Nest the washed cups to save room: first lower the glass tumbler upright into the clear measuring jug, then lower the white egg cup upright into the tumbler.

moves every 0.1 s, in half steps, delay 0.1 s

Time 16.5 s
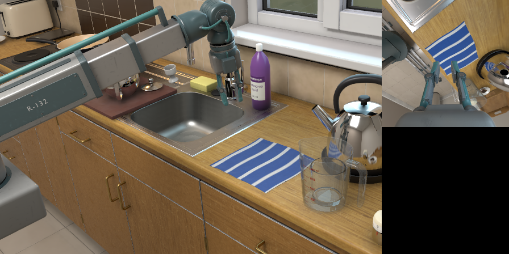C527 R511632550510599506598489515026e483581537

R415510620506530501500
R415510620504530500500
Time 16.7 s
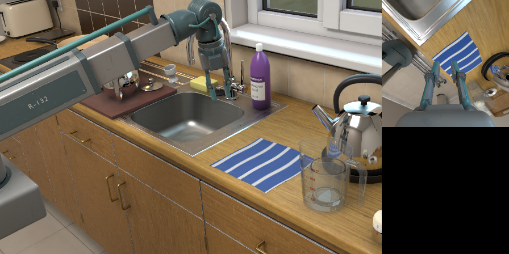C527 R506632557510599507599489508026e480581541

R416508621504532500500
R418508621504530500500
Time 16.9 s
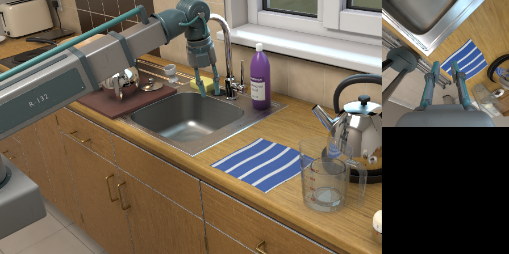C527 R499633567511599507599489499026e473582549

R419508624505530498500
R421510625505530498500
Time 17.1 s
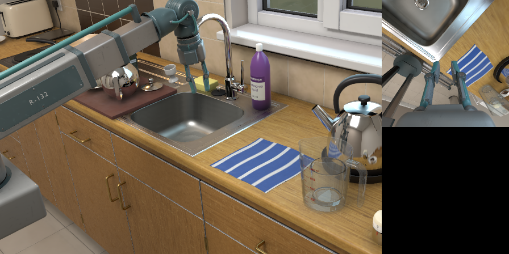C527 R490634580512599507599488488026e464583561

R423510626505532498500
R427510627506532501500
